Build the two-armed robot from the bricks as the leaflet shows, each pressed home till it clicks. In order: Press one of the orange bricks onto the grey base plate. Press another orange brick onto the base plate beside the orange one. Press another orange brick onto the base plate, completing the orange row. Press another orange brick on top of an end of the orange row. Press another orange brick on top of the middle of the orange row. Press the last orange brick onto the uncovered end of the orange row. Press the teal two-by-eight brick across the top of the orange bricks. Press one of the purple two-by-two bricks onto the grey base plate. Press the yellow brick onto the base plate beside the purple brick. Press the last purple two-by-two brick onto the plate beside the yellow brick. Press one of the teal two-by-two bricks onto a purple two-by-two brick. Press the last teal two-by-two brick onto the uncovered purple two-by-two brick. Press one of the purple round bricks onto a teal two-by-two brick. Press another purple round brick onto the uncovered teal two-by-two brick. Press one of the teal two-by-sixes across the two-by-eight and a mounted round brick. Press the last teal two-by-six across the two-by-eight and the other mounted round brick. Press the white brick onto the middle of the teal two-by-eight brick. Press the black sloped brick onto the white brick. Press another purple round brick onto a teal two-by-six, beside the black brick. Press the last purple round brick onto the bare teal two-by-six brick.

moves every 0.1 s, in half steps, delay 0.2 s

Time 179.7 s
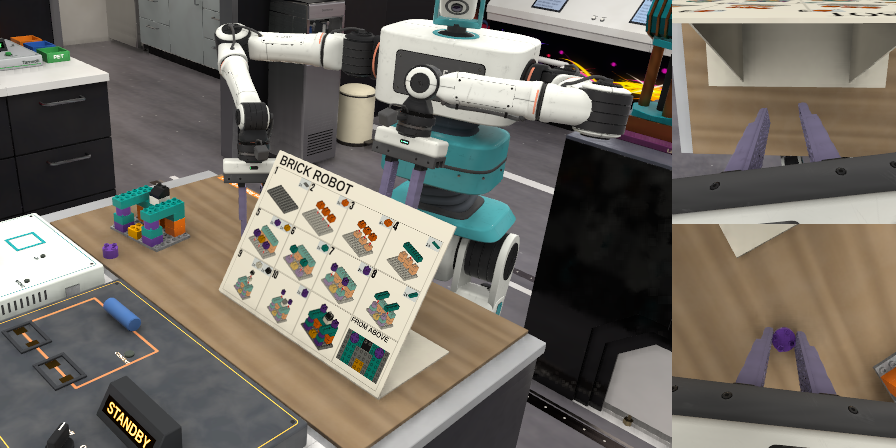C526 R464682594503598479401500484031e443593677 L534643540488598483419500559040e614578528

R479438500500496500500
R458428502500494500500
R434438504500490500500
R417454506502488499500e505484518
R408462506502486499500
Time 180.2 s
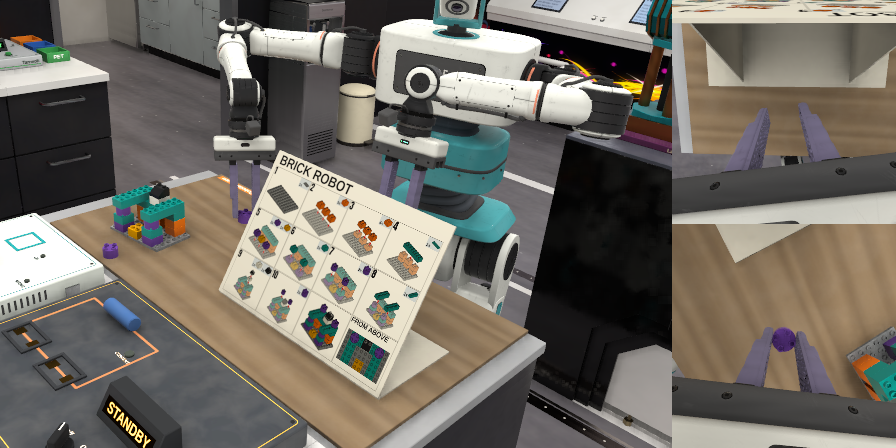C526 R458667595504598479402500481031e443590681 L534643540487598483419500559040e614578528

R407464505501486502500
R407464505499486503500
R407466505499486503500
R419476505501488502500
R437492505501490502500
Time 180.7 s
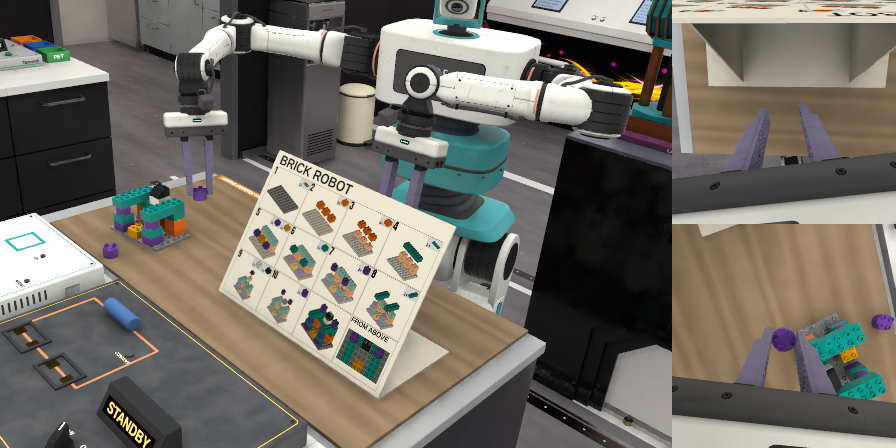C526 R432657596507598480405500468031e444588683 L534643540487598483419500559040e614578528

R462512502
R484526500
R496520500
hold
R500502500
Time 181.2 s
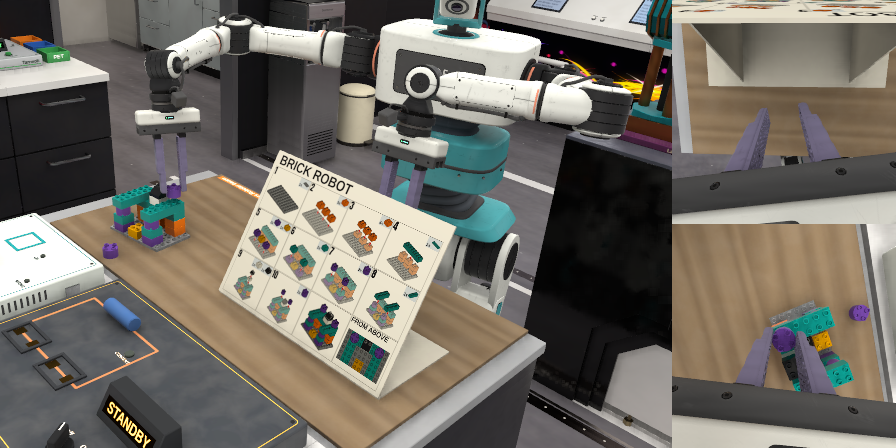C526 R420658597508598481407500462031e443588679 L534643540488598483419500559040e614578528

hold
R500500500
hold
R500502500500498500500
R500506500
R500510500
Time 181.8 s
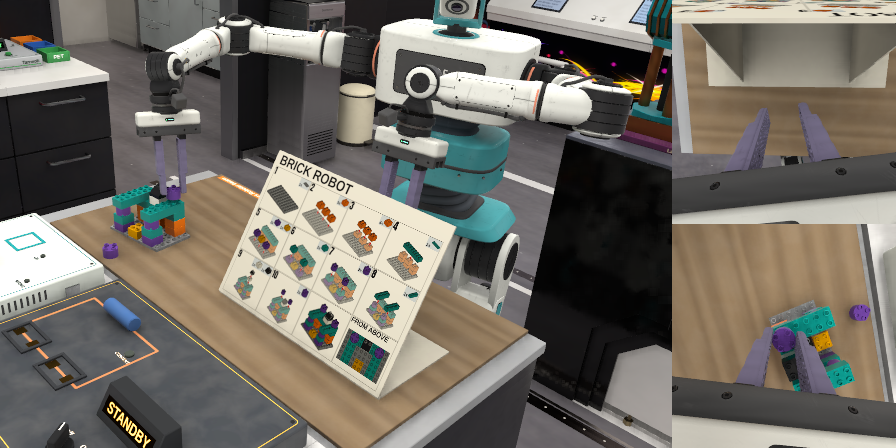C526 R420658597508598481407500462031e443588679 L534643540488598483419500559040e614578528

R500510500
R500506500
hold
R502502499
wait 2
R502510499
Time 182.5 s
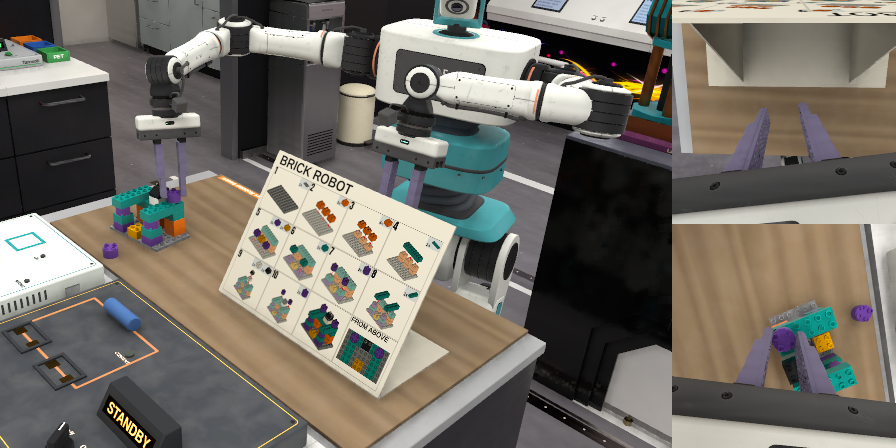C526 R420660597507598481408499462031e443589679 L534643540488598483419500559040e614578528

R502518499
R502524499502500499500
R501526497
R502528499
hold
hold
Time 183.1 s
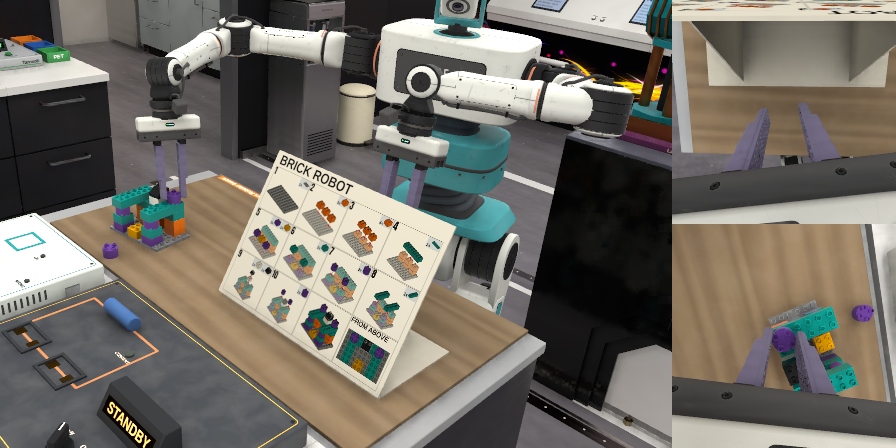C526 R420661597508598481408500462031e443589679 L535643540487598483419500559040e614578528

R500514500
R500504500500500500510
R500502500
hold
hold
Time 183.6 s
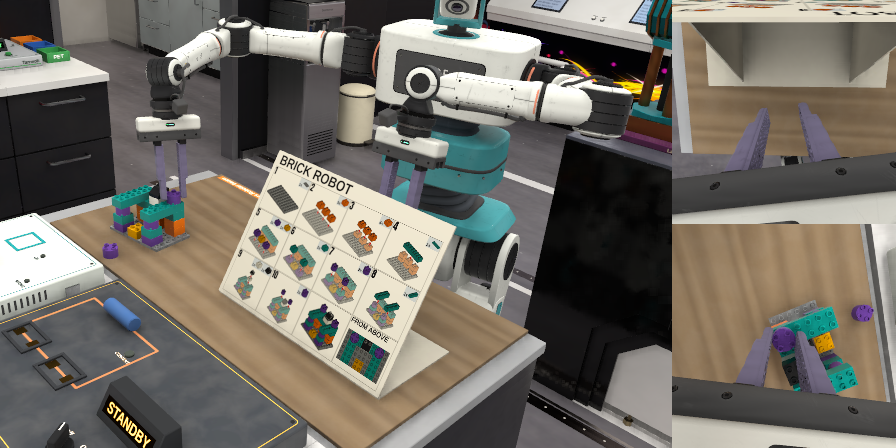C526 R420661597507598481408499462031e443589679 L534643540488598483419500559040e614578528

hold
hold
R500494500
R500478500
R494460494500504500500
R471462472495522498500e498482479
